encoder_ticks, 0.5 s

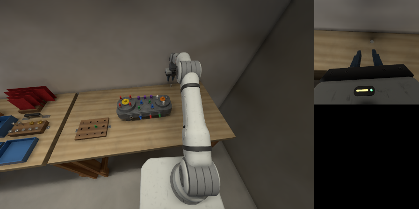R joints 2 59 55 3 56 -15, 818 -16 110, 19 3 -98, 21 -98 1, 33. Torso joints 557. Base. Head -3 49. Camera 2 146 725, 65 -3 -76, -5 -100 0
2069,2716,2672,2079,2682,1873,33,557,0,0,2048,2015,2610

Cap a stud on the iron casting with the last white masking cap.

2080,2809,2585,2076,2647,1947,33,557,0,0,2048,2015,2610
